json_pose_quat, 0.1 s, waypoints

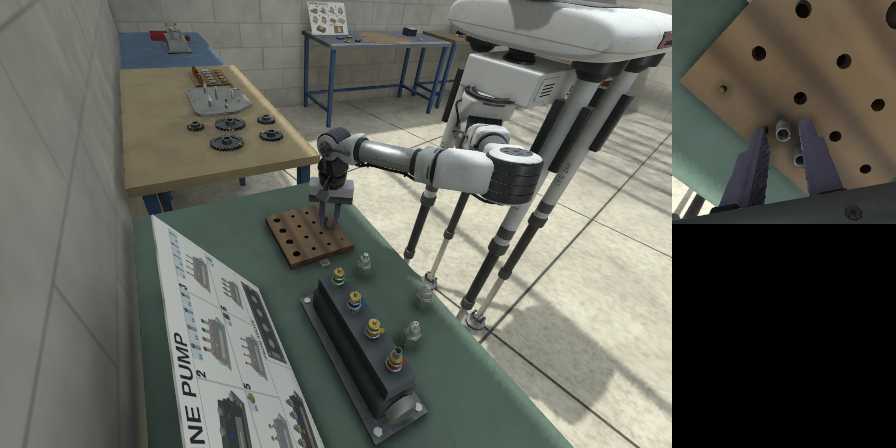R 655 -94 51, 0 1 -100, 80 -60 0, 25. Base. Camera 1063 439 596, -49 -60 -64, -81 58 8
{"arm": {"position": [0.655, -0.094, 0.051], "rotation": [0.002, -0.894, -0.447, -0.002], "gripper": 0.025}, "base": [0.000, 0.000, 0.000]}

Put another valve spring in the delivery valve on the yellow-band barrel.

{"arm": {"position": [0.655, -0.094, 0.042], "rotation": [-0.001, -0.895, -0.446, -0.001]}}
